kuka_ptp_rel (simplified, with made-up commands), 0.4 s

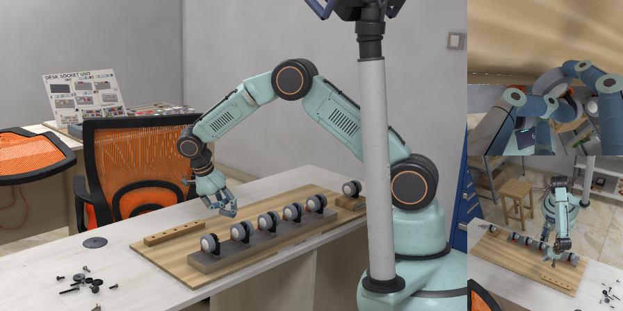R joints -25 39 82 -24 67 138, 474 152 100, -11 -38 -92, -15 -91 40, 42, tips 0 24 114, 30 13 150, -29 12 150. Torso joints 214. Base. Camera -651 1129 748, 71 -64 -30, -67 -75 2

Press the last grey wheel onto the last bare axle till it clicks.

PTP_REL {A1 5.76, A2 -14.78, A3 14.66, A4 24.21, A5 -14.57, A6 -23.05}
GRIP(27.7)
